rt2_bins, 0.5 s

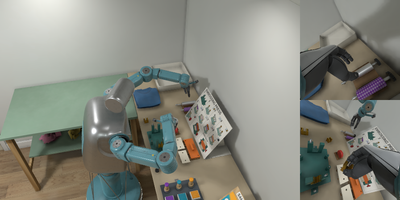R 460 -82 164, -4 3 -100, 72 69 -1, 16, tips 15 30 124, 24 61 125, 6 61 125. L 705 301 122, 23 -16 -96, -4 -99 16, 41, tips 15 -19 124, 24 -75 125, 6 -75 125. Base. Camera 107 -1194 1423, 14 75 -65, 98 -22 -3

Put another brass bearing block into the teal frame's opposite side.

0 99 177 121 138 140 197 250 128 128 128 128 128 128 128 128 128 128 128 128 128 128 128 146 128 128 128 128 128 128 128 128 128 128 128 128
